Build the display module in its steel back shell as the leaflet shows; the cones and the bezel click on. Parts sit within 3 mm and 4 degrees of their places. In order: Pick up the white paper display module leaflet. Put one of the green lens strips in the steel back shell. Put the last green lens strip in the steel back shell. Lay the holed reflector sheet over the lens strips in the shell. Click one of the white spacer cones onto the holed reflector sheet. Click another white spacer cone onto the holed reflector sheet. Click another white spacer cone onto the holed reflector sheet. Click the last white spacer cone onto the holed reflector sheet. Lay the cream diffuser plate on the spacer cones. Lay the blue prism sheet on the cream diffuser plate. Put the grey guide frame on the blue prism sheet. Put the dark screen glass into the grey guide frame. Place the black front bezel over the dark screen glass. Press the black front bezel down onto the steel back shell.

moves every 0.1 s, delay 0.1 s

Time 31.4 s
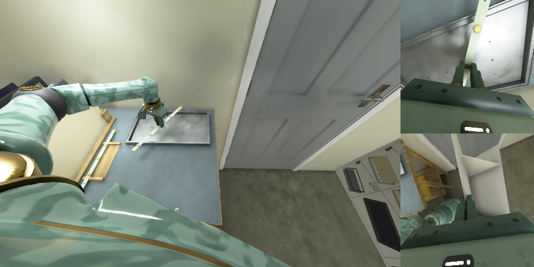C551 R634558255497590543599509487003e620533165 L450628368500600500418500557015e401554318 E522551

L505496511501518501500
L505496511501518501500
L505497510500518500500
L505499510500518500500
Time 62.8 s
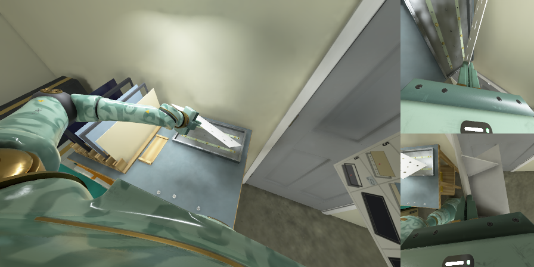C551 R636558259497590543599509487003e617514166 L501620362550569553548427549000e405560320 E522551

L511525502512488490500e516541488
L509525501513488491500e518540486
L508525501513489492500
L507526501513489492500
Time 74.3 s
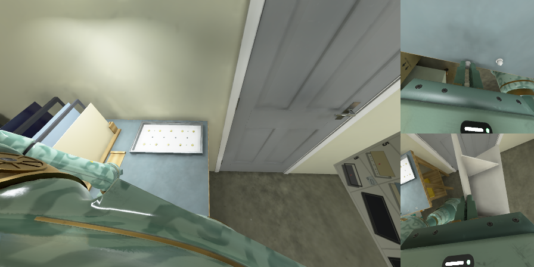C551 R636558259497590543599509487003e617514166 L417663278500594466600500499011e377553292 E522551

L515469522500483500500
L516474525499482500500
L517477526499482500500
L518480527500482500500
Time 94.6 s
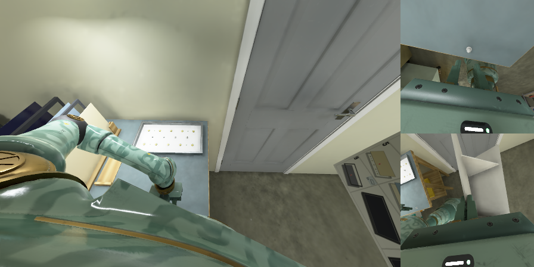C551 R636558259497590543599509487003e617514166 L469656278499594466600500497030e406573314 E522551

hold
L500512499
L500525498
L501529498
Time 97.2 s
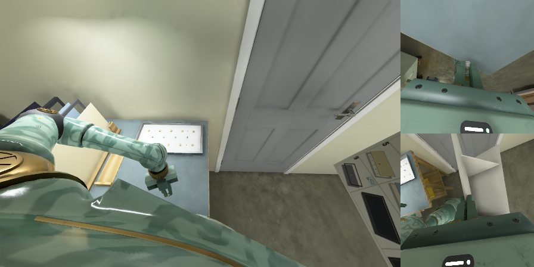C551 R636558259497590543599509487003e617514166 L466649291511594468594501534011e395564311 E522551

L493487527500483500500
L493488528500483500500
L492490530500482500500
L492492531500482500500
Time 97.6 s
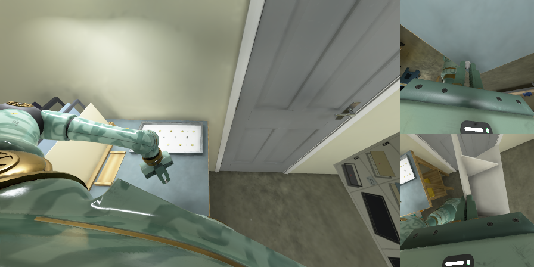C551 R636558259497590543599509487003e617514166 L463643303519594472581501558011e389557308 E522551

L492493531500483500500
L492494532500482500500
L491496533500482500500
L491497534500483500500
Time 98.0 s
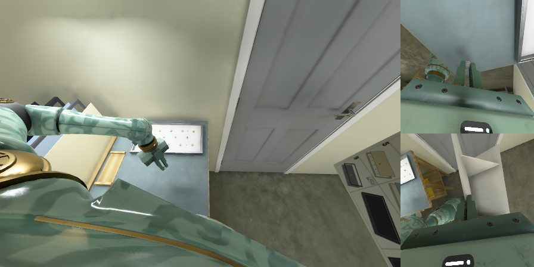C551 R636558259497590543599509487003e617514166 L460640317526594478562501578011e386553306 E522551

L490499534500483500500
L490500535500482500500
L490502535500482500500
L490503535500482500500
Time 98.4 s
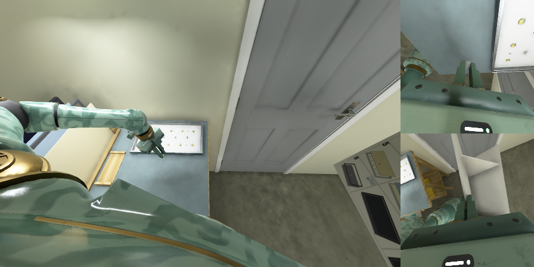C551 R636558259497590543599509487003e617514166 L456639332531594485539501592011e386552306 E522551

L490505535501482500500
L490506535501483500500
L490508535500483501500e508503508
L490510535500482501500e510505509
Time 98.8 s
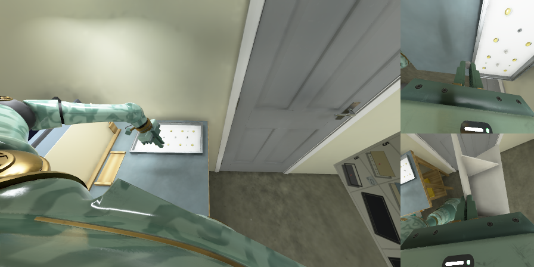C551 R636558259497590543599509487003e617514166 L452641347534594494513501599011e388554307 E522551

L490512535501482500500e510506508
L489513534501482500500
L489515533501482500500
L490519532501482500500
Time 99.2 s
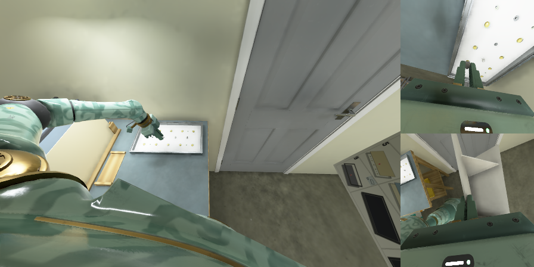C551 R636558259497590543599509487003e617514166 L448646363534594503486501599011e393556311 E522551

L491524531501482501500
L491527528501483501500
L492529521501486500500
L495528514501491500500
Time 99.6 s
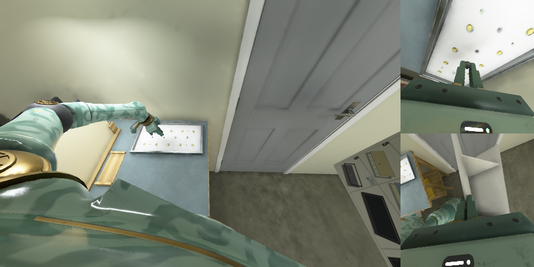C551 R636558259497590543599509487003e617514166 L444656377532594513460501592011e401564315 E522551

L498520507501495501500
L499511501
hold
L500501499
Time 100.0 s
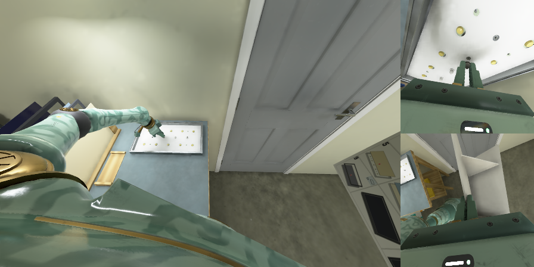C551 R636558259497590543599509487003e617514166 L442665381530594516452500588011e407570317 E522551

hold
hold
L500504500
L500507500
L500508500500500499500
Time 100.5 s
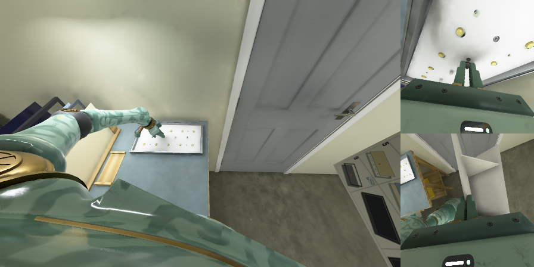C551 R636558259497590543599509487003e617514166 L442666381530594516452500588011e408571317 E522551

L500508501
L501507501500500500500
L500507500
L501510500
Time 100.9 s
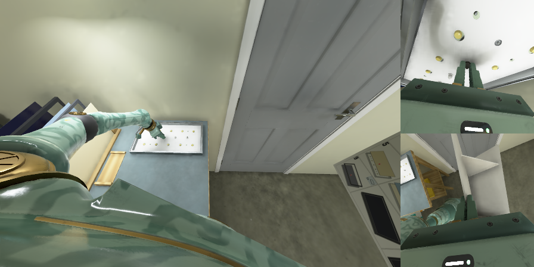C551 R636558259497590543599509487003e617514166 L443669381530594516452500588011e411574317 E522551

L501513500
hold
hold
L502513500
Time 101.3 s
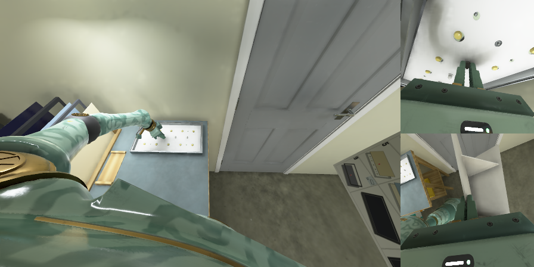C551 R636558259497590543599509487003e617515167 L442670382531594517452500588011e412575318 E522551

hold
L502512500
L501509500
L501506500
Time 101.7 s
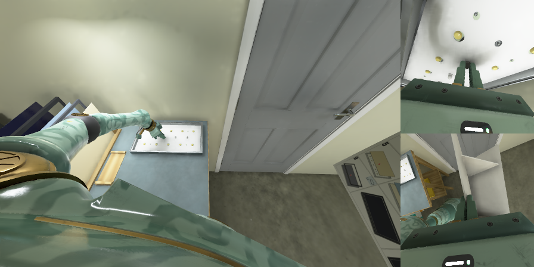C551 R636558259497590543599509487003e617515167 L442670382531594517452500588011e411575318 E522551

L500502500
L500499500
hold
hold
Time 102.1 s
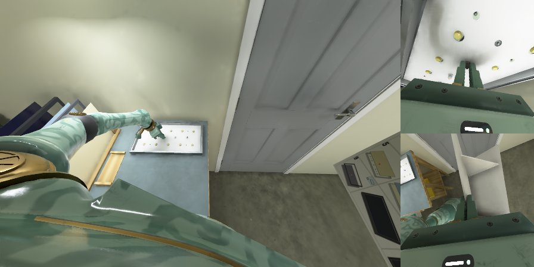C551 R636558259497590543599509487003e617514166 L442669381530594516452500588011e410574316 E522551

hold
L500499500500500500517
hold
L500500500
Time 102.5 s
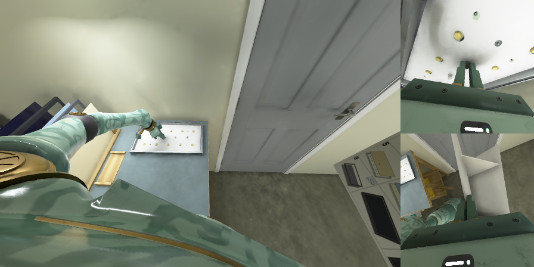C551 R636558259497590543599509487003e617514166 L442670381530594516452500588019e411574316 E522551

hold
L500493499
L499481499e487484502
L497470498500499500504e479475501
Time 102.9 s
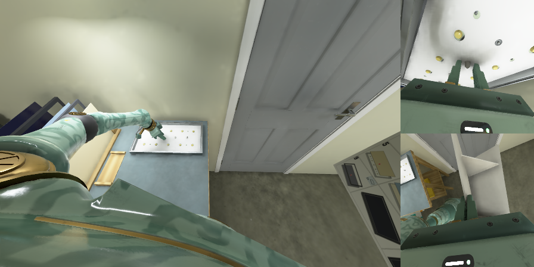C551 R636558259497590543599509487003e617514166 L443668381530594516452500588028e410573316 E522551

L495463495500498500500
L492458490500498500510
L489454487499497499500
L487454485499495499500
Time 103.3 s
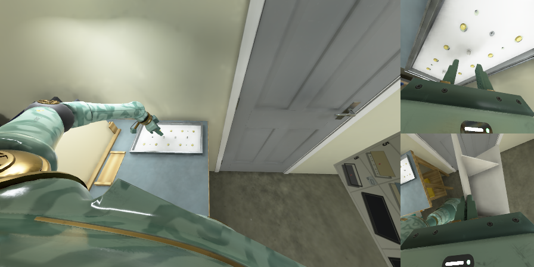C551 R636558259497590543599509487003e617514166 L440653379529594518450499587040e398561315 E522551

L486455483500494500500
L483457480500494500500
L479461476499493500500
L475467471499491500500
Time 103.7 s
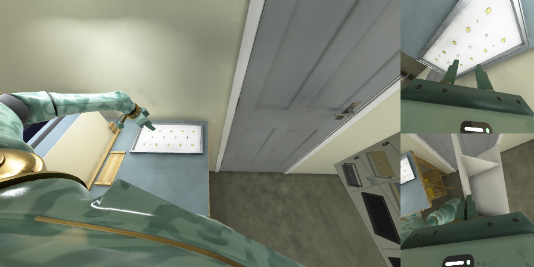C551 R636558259497590543599509487003e617514166 L434633372528594520443499582040e385548306 E522551

L472472468500490499500
L470476467500489499500
L469478466499489500500
L470479465499489500500
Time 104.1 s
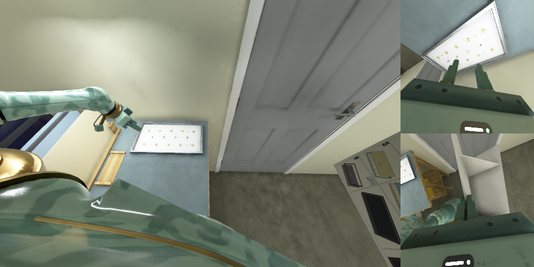C551 R636558259497590543599509487003e617514166 L422621358525594524431500572040e374538289 E522551

L470479465499488500500e487481454
L469479465499488500500
L469479465500489500500
L468480465500489500500
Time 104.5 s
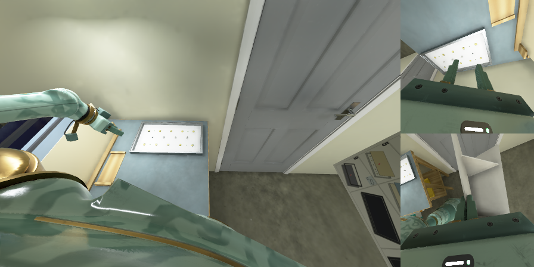C551 R636558259497590543599509487003e617515166 L409612343520594528419500559040e368530269 E522551

L468479465499489500500
L469479465499489500500e506484450
L469479465500488500500
L477484473500491500500
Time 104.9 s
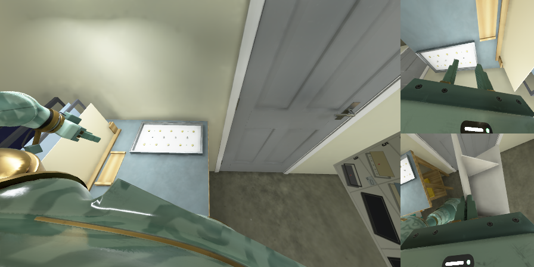C551 R636558259497590543599509487003e617515166 L395602328515594531410500544040e369521248 E522551

L489493487499496500500
L497499498
hold
hold
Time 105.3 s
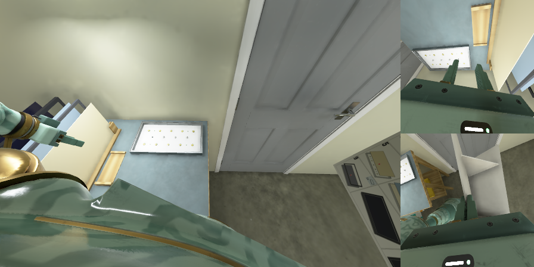C551 R636558259497590543599509487003e617515166 L389598321513594532407500537040e371517238 E522551

hold
hold
L499500499
hold
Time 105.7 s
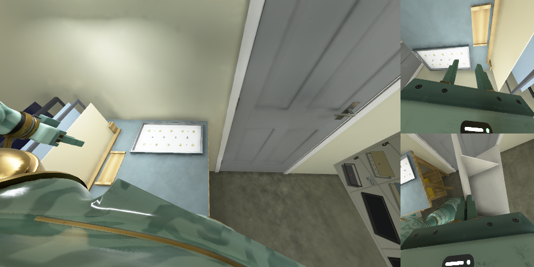C551 R636558259497590543599509487003e617515166 L389598321513594532407500537040e371517238 E522551

hold
hold
hold
L499500500
L495500501501502502500
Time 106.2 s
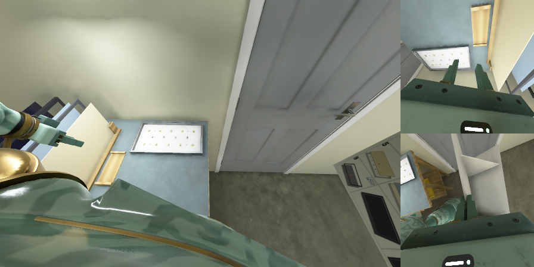C551 R636558259497590543599509487003e617515166 L389598321513594532407500537040e371517238 E522551

L487501503503505507500e501496500
L477502505505508512500e503488504
L469502506506512516500e504483506
L462500507506517521500e504482507
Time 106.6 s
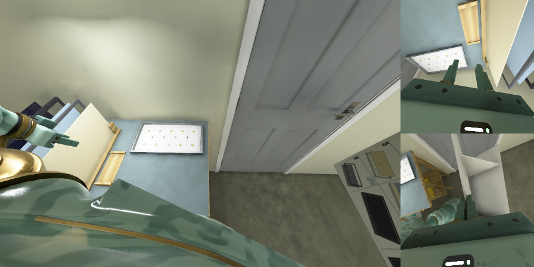C551 R636558259497590543599509487003e617514166 L382599323504593536412486545040e372515239 E522551

L458497507506523525500e505480508
L455495507505529529500e507477511
L456492507503534532500e508475515
L461489506500540533500e510473517
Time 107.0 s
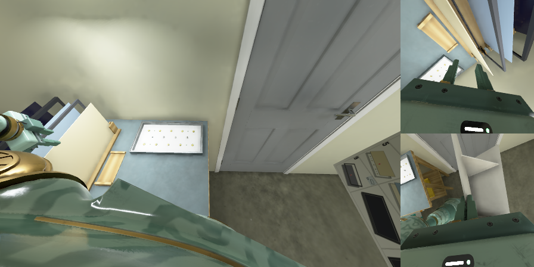C551 R636558259497590543599509487003e617514166 L363597326484587546447453570040e374506243 E522551

L467488504496545534500e511475519
L474490501493550533500e511477522
L483493496489553531500e512478524
L490497489485554528500
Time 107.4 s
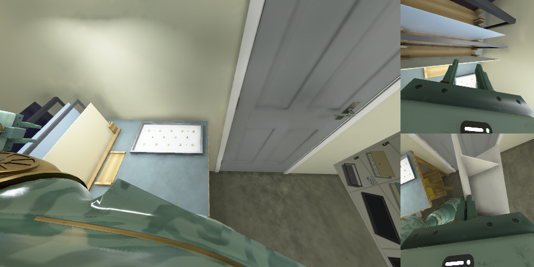C551 R636558259497590543599509487003e617515166 L350593327478581555530452583040e379495252 E522551

L496501482482554524500
L499504474479553519500
L500504468478550514500
L499503463477546510500e513490527
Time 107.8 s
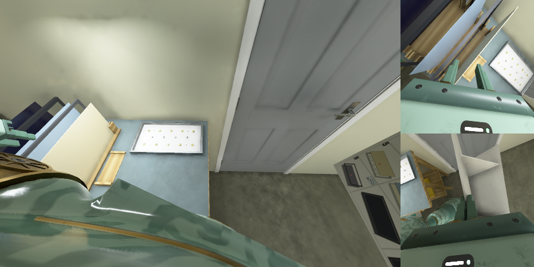C551 R636558259497590543599509487003e617514166 L349593318491590543593492536040e385487263 E522551

L498501461477540507500e513492528
L498499463478534504500e511495524
L498497467481527502500e509497519
L497495473485520500500e507498515
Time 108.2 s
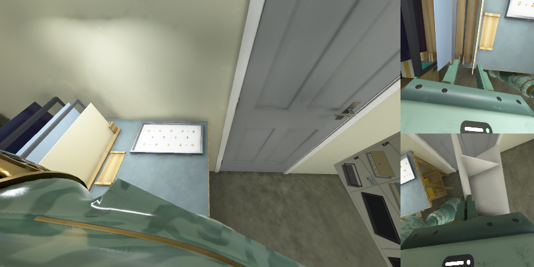C551 R636558259497590543599509487003e617514166 L348593302499599514598504479040e390484274 E522551

L497496481489514499500
L498498489494507500500
L499500496498502500500
hold
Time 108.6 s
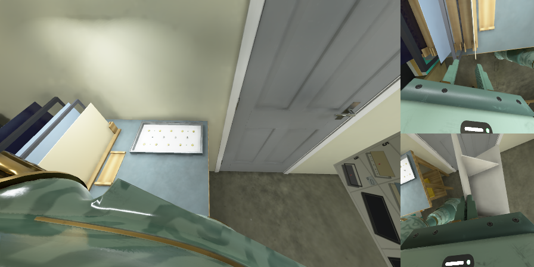C551 R636558259497590543599509487003e617514166 L347592295500600500592500462040e392483278 E522551

hold
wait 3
L501500501
hold
hold
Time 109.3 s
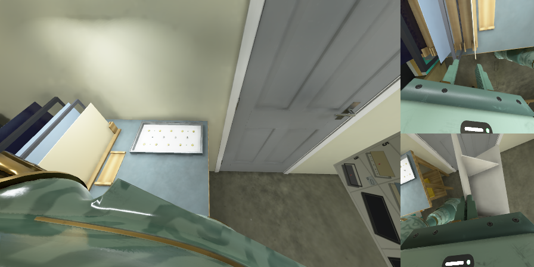C551 R636558259497590543599509487003e617514166 L347592295500600500593500462040e392483278 E522551

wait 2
B498502497
B495503495
B493505492
B491506490
